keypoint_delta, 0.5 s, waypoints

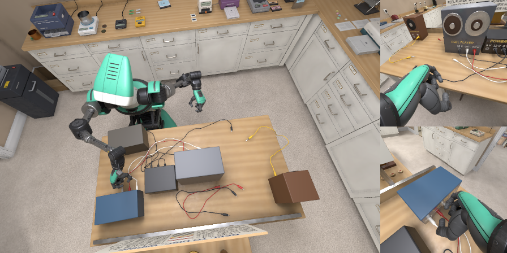R -406 972 112, 37 89 -27, -83 18 -53, 14, tips 17 27 107, 17 68 108, 7 43 74, -10 40 66, -21 39 59. L -27 985 589, -38 88 -30, -65 -3 76, 17, tips 17 -24 106, 17 -69 108, 6 -43 74, -10 -40 66, -22 -39 60. Base. Camera 1110, -5 90 43, 100 5 0

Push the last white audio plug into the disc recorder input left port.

R500500500504500502497501498t500499500i500500500m500500499r500500500l500500500 L500500500503501496498500503t500500500i500500499m500500500r500500500l500500500 B479530500
